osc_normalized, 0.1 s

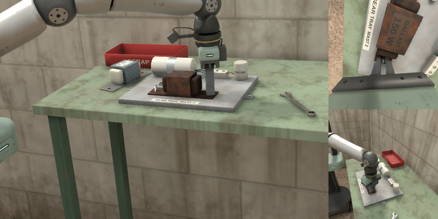R 628 377 913, 0 0 -100, -38 93 0, 12. Camera 1071 -877 1388, -39 84 -37, 92 39 -8

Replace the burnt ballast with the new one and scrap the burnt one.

[0.000, 0.000, 0.000, -0.001, 0.000, 0.337, 1.00]
